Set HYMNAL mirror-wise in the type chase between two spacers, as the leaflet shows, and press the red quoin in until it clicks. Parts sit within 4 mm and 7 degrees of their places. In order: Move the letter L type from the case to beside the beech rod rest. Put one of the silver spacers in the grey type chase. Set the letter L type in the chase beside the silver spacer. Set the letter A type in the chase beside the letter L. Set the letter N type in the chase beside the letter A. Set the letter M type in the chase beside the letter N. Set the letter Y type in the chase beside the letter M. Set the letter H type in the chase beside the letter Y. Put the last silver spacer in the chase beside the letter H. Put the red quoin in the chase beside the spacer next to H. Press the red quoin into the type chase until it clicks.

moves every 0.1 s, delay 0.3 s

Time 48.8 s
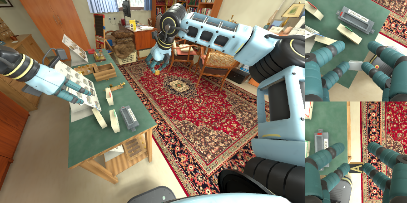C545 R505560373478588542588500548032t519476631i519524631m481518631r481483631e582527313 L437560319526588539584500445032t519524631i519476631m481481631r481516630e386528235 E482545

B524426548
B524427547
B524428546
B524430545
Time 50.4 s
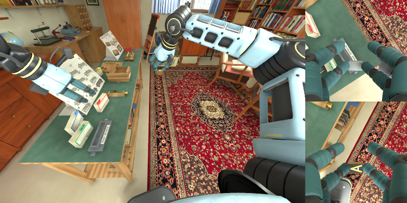C545 R509560374477588541588500548032t519476631i519524631m481518631r481483631e588529311 L441560320526588539584500445032t519524631i519476631m481481631r481516630e389528236 E482545

B509468521
B509472518
B508476515
B507479513
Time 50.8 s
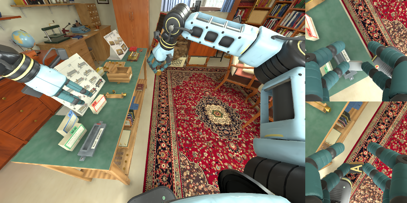C545 R508560371478588542588499548032t519476631i519524631m481518631r481483631e587528309 L439560317526588540584500445032t519524631i519476631m481481631r481516630e387528233 E482545

B505483510
B503486507
B501491505
hold
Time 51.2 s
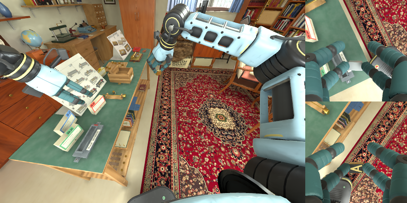C545 R507560371477588542588500548032t519476631i519524631m481518631r481483631e584528308 L438560318526588539584500445032t519524631i519476631m481481631r481516630e384529233 E482545

hold
hold
hold
hold
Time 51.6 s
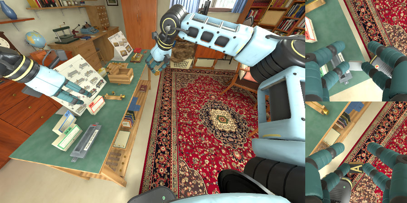C545 R505560373478588541588500548032t519476631i519524631m481518631r481483631e580528309 L437561319526588539584500445032t519524631i519476631m481481631r481516630e382530234 E482545

hold
hold
B503497503
B508490510
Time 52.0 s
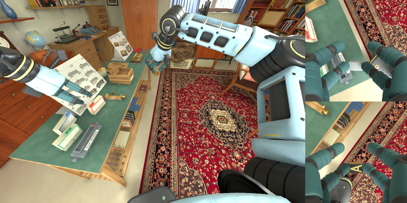C545 R505560373478588542588500548032t519476631i519524631m481518631r481483631e581528309 L437561319526588539584500445032t519524631i519476631m481481631r481516630e383530234 E482545

B516481518
B524473526
B531466533
B537460540
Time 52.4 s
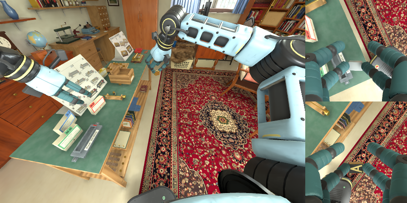C545 R505560373478588542588499548032t519476631i519524631m481518631r481483631e582528313 L437561319526588539584500445032t519524631i519476631m481481631r481516630e384530236 E482545

B542455545
B545452548
B547450550
B548449551
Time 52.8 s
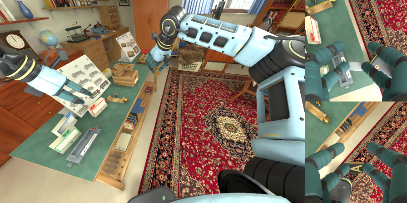C545 R505561373478588541588500548032t519476631i519524631m481518631r481483631e581528314 L437561320526588539584500445032t519524631i519476631m481481631r481516630e384530236 E482545

B548449551
B546451549
B542455546
B537460541
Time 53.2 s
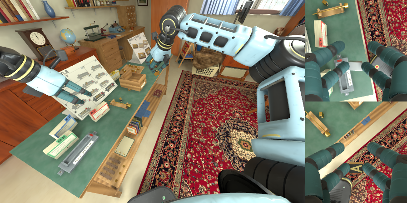C545 R505561373478588542588500548032t519476631i519524631m481518631r481483631e581528314 L437561319526588539584500445032t519524631i519476631m481481631r481516630e384530235 E482545

B532465534
B525472527
B518480519
B510489511
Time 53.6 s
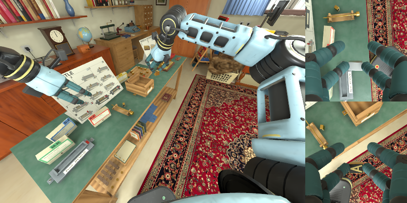C545 R505561373477588541588500548032t519476631i519524631m481518631r481483631e581528311 L437561319526588539584500445032t519524631i519476631m481481631r481516630e383530234 E482545

hold
hold
hold
hold
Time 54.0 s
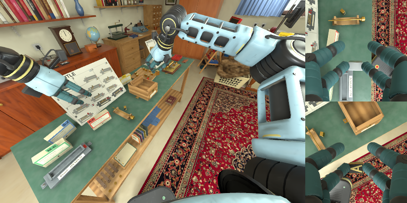C545 R505561372477588541588500548032t519476631i519524631m481518631r481483631e580528308 L437561318526588539584500445032t519524631i519476631m481481631r481516630e382530233 E482545

hold
hold
hold
hold
